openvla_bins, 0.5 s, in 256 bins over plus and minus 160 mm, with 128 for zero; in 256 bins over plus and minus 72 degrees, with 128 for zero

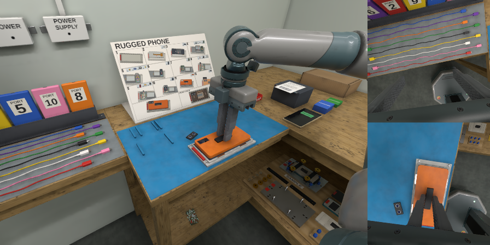R 124 36 551, -1 83 56, 53 48 -70, 20. L -455 -3 284, 0 83 56, 88 -26 39, 128. Base. Head -28 34. Camera 385, 0 -83 -56

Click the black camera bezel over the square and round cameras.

56 120 161 128 103 109 63 127 128 128 128 128 128 255 128 128 128 128 128
